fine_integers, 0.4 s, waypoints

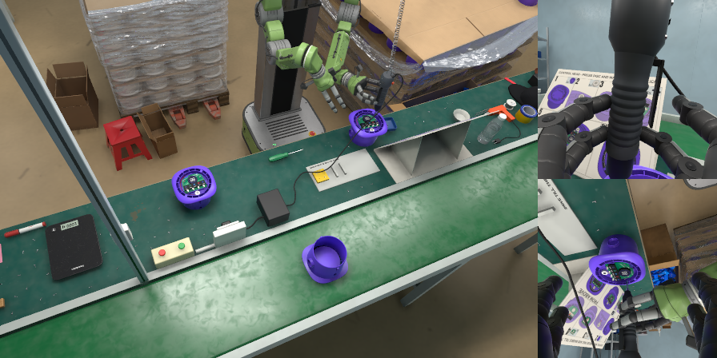R 492 -79 255, 15 58 -80, -97 24 0, 126, tips 18 -74 147, 18 74 147, -18 74 147, -18 -74 147. L 538 117 227, 91 37 16, 37 -93 5, 60, tips 19 53 148, 18 -23 146, -18 -25 146, -18 19 146. Base. Camera 1423 -847 1400, -47 27 -84, 38 92 8
49185,-7916,25521,-15908,20371,5256,12610,1842,-7389,14665,1842,7370,14671,-1842,7370,14671,-1842,-7371,14671,53813,11693,22665,-18428,-4117,-21815,6038,1857,5343,14814,1842,-2294,14628,-1842,-2549,14561,-1842,1853,14602,0,0,0

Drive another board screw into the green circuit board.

49186,-7895,25519,-15910,20374,5253,12610,1842,-7381,14669,1842,7362,14675,-1842,7362,14675,-1842,-7362,14675,53796,12088,22387,-18448,-4252,-21864,4538,1856,5376,14770,1842,-1126,14281,-1842,2172,11762,-1842,-2971,11234,-16,6,0
